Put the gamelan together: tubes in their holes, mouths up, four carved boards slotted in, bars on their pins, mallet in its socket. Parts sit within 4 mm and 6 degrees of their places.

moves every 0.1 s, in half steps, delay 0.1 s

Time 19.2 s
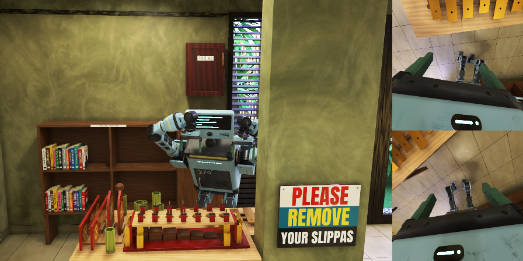C510 R495624771500600501404500528110e435600807 L573627746499600500404499528110e638609768

hold
R500496500 L500496500
R501486502e503508486 L501486502e501488502
R501474504e505504479 L501474502e500474506
R501464502e505486490 L501464502e500462506
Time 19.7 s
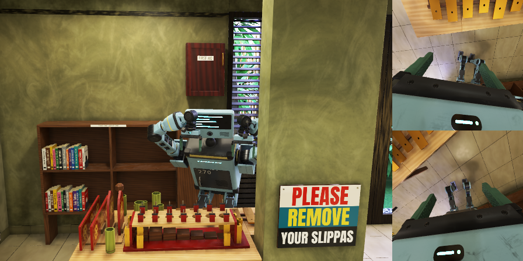C510 R495620772500600500404500528110e435601805 L573623746499600499404499528110e638606768

R500456500e506466500 L501456502e498458507
R500448500e509456507 L500448500498500501500e496454506
R500450500498500501500e507454508 L500450500e496456506
R500456500e505456509 L500456500e498456505
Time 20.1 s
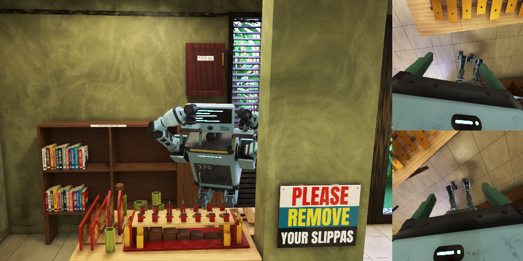C510 R495608772500600500404500528110e437592805 L574612747499600499404499528110e637597770

R500460500e503458507 L500460500e498456505
R500460500e503458507 L500458500e498456505
R500458500e505458507 L500458500e498456505
R500458500e505458507 L500458500e498458505
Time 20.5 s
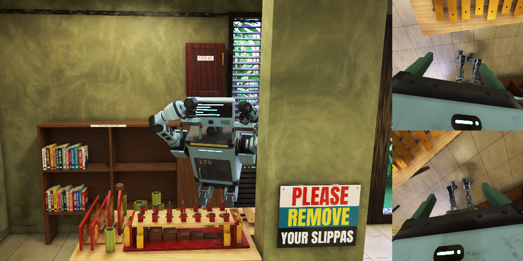C510 R495599772500600500404500528110e438583807 L574602747499600499404499528110e637587771

R500458500e505458507 L500458500e498458505
R500458500e505458507 L500458500e498458505
R500460500e505458507 L499460498e498458505
R499462498e505460507 L499462498e498460505
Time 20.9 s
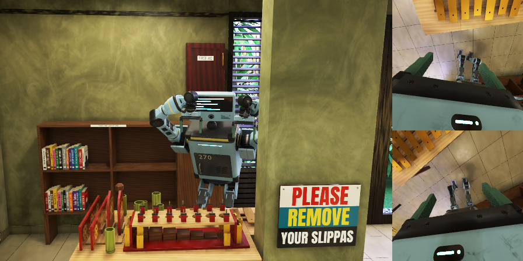C510 R495591772500600500404500528110e439574809 L574594747499600499404499528110e636578772

R499462498e504462505 L500462500e498462505
R500462500e504462505 L500462500e499462503
R500460500e504458505 L500458500e497460503
R500460500e504460505 L500460500e497460503
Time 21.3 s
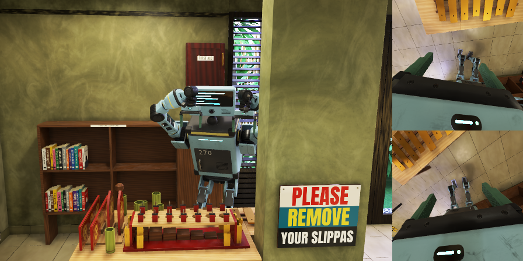C510 R495583772500600500404500528110e440565810 L573586747499600499404499528110e636569773

R499468498e501464504 L499468498e500462504
R499478498502500499500e497468503 L499480498e503468503
L499494498502500499500e503484501
R499502498
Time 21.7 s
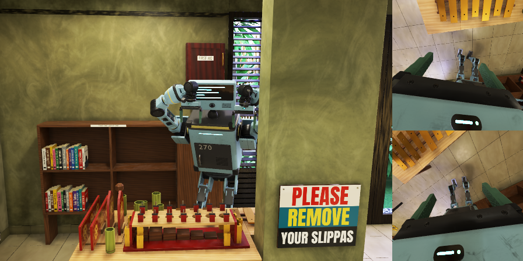C510 R495578772500600501404500528110e439559811 L573582746499600500404499528110e636563774

hold
hold
hold
hold
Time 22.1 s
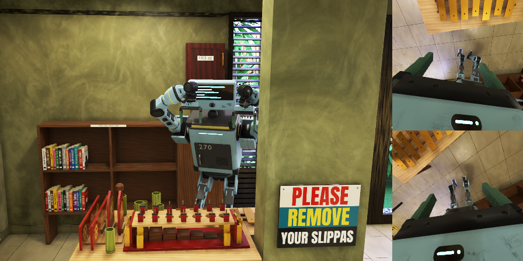C510 R495578772500600500404500528110e439559810 L573581746499600500404499528110e636563773

B504500502
B512499508
B524499515
B535499522
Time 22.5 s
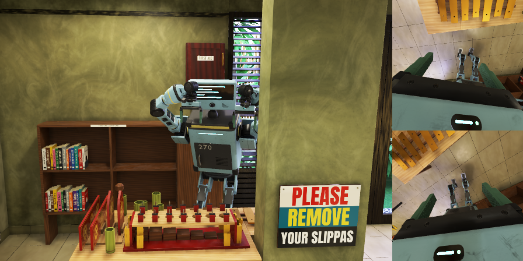C510 R496578765500600500403500525110e439559803 L575581742499600499403499525110e636563771

B545498528
B553498534
B559498538
B563499540
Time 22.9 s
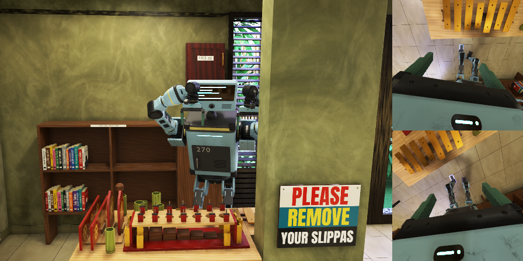C510 R500578737500600500401500515110e439559773 L581581723499600499401499515110e639563760

B566499541
B566499542
B564498541
B560498538
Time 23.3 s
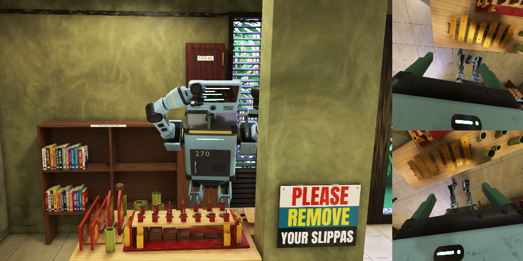C510 R508578709500600501400500504110e444559733 L589581704499600499400499504110e643563746

B554498535
B547499530
B538499524
B527499517
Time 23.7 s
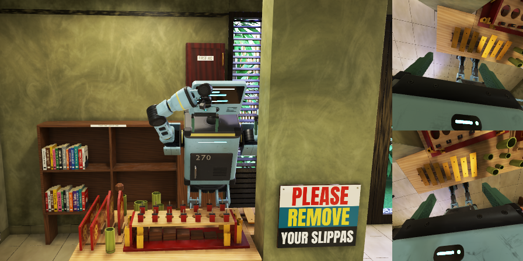C510 R516578686500600501400500495110e451559705 L598581688499600500400499495110e648563736

B516499511
R498496507
hold
hold
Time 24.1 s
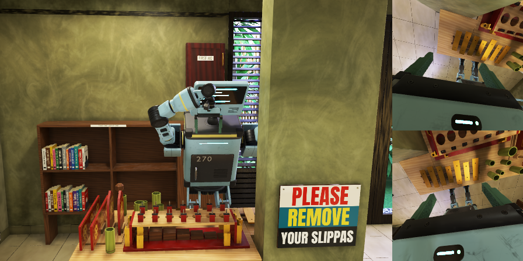C510 R518578683500600501400500493110e452559700 L600581686499600499400499493110e649563734

hold
hold
hold
hold
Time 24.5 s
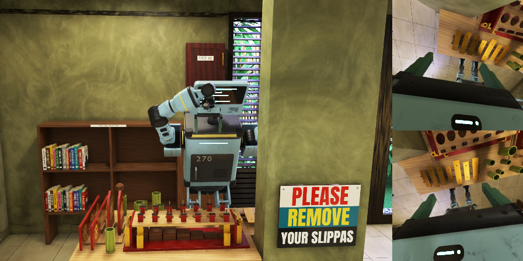C510 R518578683500600500400500493110e452559700 L600581686499600499400499493110e649563734

hold
R486518508e476500505
R470538511502500499500e452504508
R451556519504500500500e434518506
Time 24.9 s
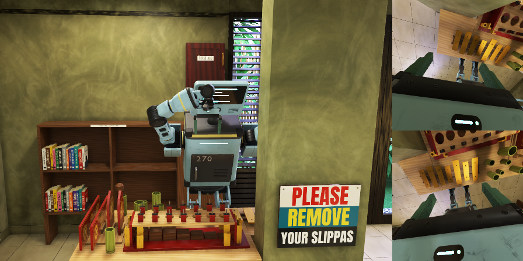C510 R515582684500600501400500493110e447560701 L600581687499600499400499493110e649563734

R439570526506500500461e423536502
R434580530506500500500e418548504
R434580530506500500500e422548509
R434580530507500502500
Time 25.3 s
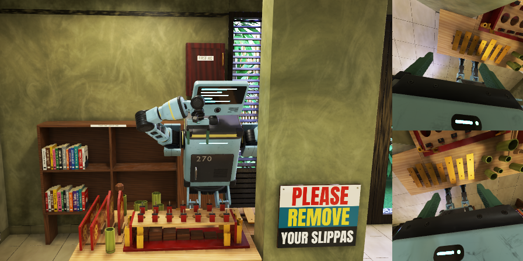C510 R501599690500600505400500493073e430569702 L600581686499600499400499493110e649563734

R436576529
R434580528506500500500
R434578528506500500500
R434578528507500502500e433548537
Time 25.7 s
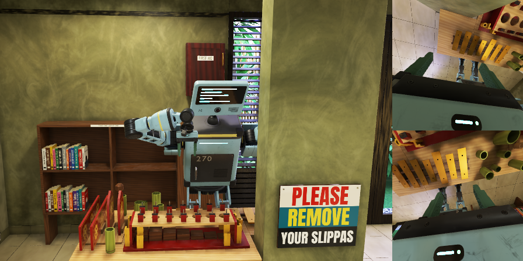C510 R487616696500600509400501493071e414581707 L600581687499600499400499493110e649563734

R434578530505500502500e437542543
R434580530505500502500e433548549
R434578528506500500500e439552553
R434580528506500500500e443550558
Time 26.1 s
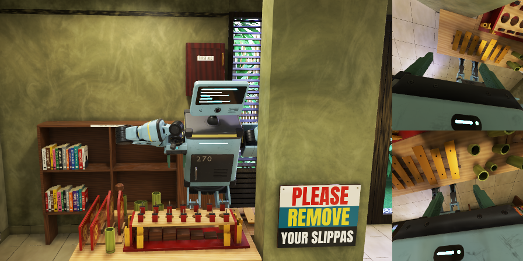C510 R471635703500599514400501493071e401591717 L600581687499600499400499493110e649563734

R434580530504500500500e449542567
R434578530505500502500
R432578528507500502500
R432578528
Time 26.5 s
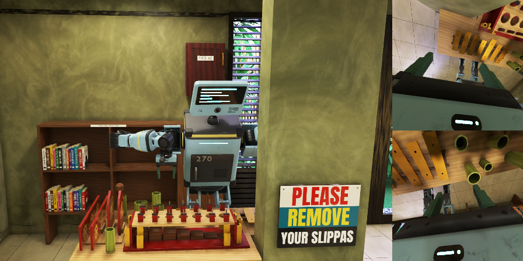C510 R459650709499598518400500493071e390600733 L600581687499600499400499493110e649563734

R435576527504500500500
R447564525
R462546517503500501500
R480524510
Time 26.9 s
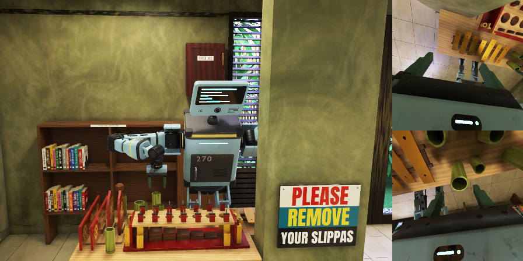C510 R447664714499598520400501493071e385605746 L600581687499600499400499493110e649563734

hold
hold
hold
hold
R503518497
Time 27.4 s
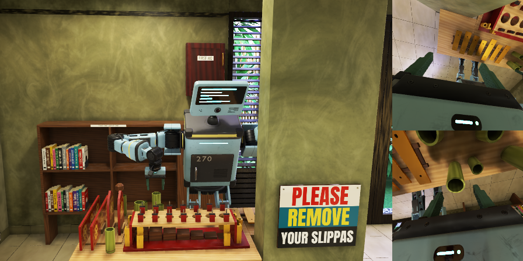C510 R447665714499598520400501494071e384605747 L600581687499600499400499493110e649563734

R506538498502500499500
R504548500
R502544499
R500526500
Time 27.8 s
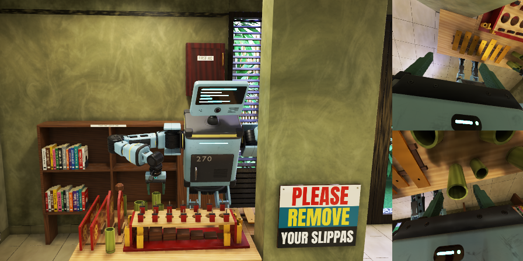C510 R448674714500598522400501494071e385607745 L600581686499600499400499493110e649563734

hold
R500500500
R500500500500500500466
hold
hold
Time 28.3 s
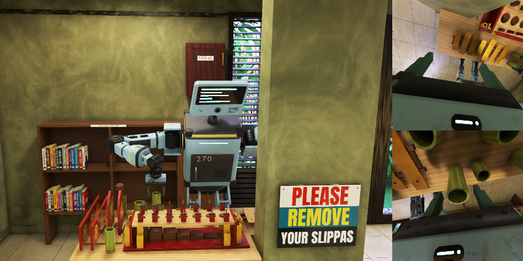C510 R448675714500598521400501494060e385607745 L600581687499600499400499493110e649563734

hold
hold
hold
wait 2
R500476500
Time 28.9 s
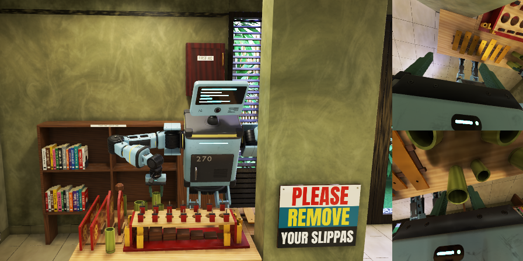C510 R448675714499598521400501494048e385607745 L600581687499600499400499493110e649563734

R506452498
R526430490500506500500
R550420481500514500500e517478449
R571430468500522500500e532474421
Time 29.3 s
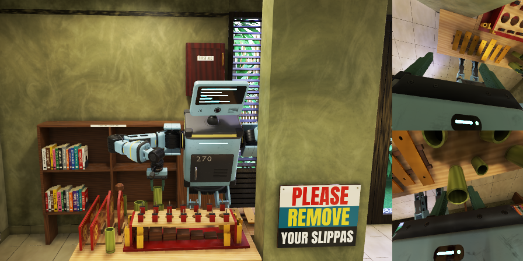C510 R455659711501598521400501501048e387604740 L600581687499600499400499493110e649563734

R587444460500526500500
R594456455500528500500
R593458451500528500500
R589460447500528500500e565474417
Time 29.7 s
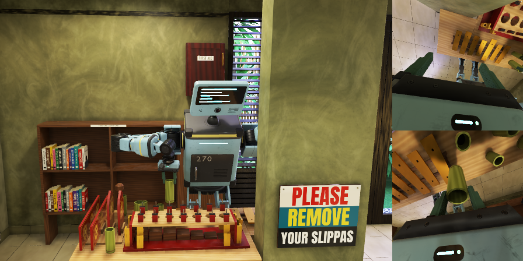C510 R472651703504598521402500519048e398600719 L600581686499600499400499493110e649563734

R587460441499530498500e568474427
R585460437499530498500e567476436
R581458432499530498500e568472444
R577458428499530498500
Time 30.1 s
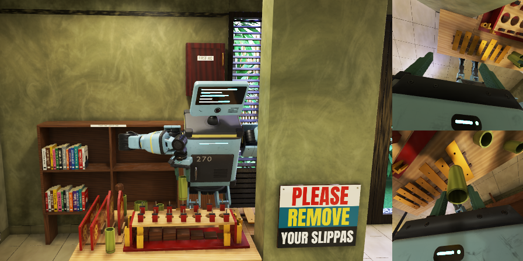C510 R490641689509598520408500540048e413594704 L600581687499600499400499493110e649563734

R572460425500530500500
R569460422500530500500
R563458420498530501500
R559460415498528501500
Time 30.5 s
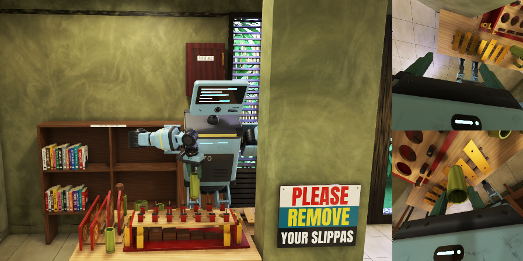C510 R505633672513598518420499560048e429589695 L600581686499600499400499493110e649563734

R554460413497528499500e576474475 Le500502500
R551460410497528499500e576472481
R546464407498528501500
R541484407500528500500
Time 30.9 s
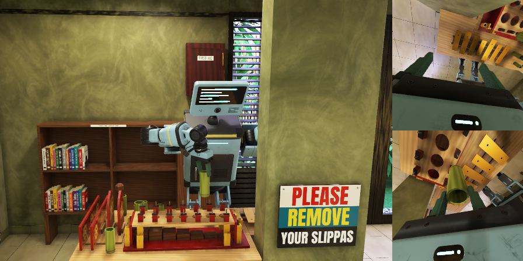C510 R518623650516598515436499577048e447584690 L600581687499600499400499493110e649564734

R536512411500526500500
R520558441498516501500
R506592476
R496590495
